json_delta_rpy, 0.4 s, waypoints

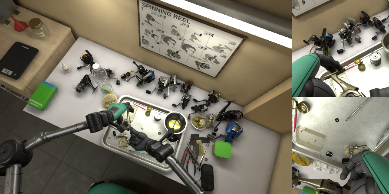R 541 57 147, 26 96 -4, -10 -2 -100, 8, tips 18 30 106, 18 63 108, 6 43 74, -10 40 66, -22 39 59. L 586 87 159, -4 -27 -96, -100 5 3, 82, tips 14 2 126, 23 -94 126, 6 -96 126, -10 -43 56, -22 -42 51. Base. Camera 399 -78 1039, 34 12 -93, 35 -94 0

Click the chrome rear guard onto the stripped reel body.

{"right": {"position": {"x": -0.4, "y": -2.3, "z": 0.8}, "grip": 0.08, "thumb": {"thumb_x": 0.2, "thumb_y": 0.2, "thumb_z": -0.2}, "index": {"index_x": 0.2, "index_y": -0.7, "index_z": 0.1}, "middle": {"middle_x": -0.3, "middle_y": 0.1, "middle_z": -0.3}, "ring": {"ring_x": -0.1, "ring_y": -0.2, "ring_z": 0.1}, "little": {"little_x": 0.2, "little_y": 0.0, "little_z": 0.1}}, "left": {"position": {"x": -0.2, "y": 0.0, "z": 0.2}, "rotation": {"roll": 0.0, "pitch": 0.1, "yaw": 0.0}, "grip": 0.70, "thumb": {"thumb_x": 2.1, "thumb_y": -38.1, "thumb_z": -1.0}, "index": {"index_x": -0.6, "index_y": 21.5, "index_z": 0.3}, "middle": {"middle_x": -0.2, "middle_y": 20.5, "middle_z": -1.4}, "ring": {"ring_x": -0.3, "ring_y": 0.5, "ring_z": -0.2}, "little": {"little_x": 0.4, "little_y": 0.0, "little_z": -0.1}}}
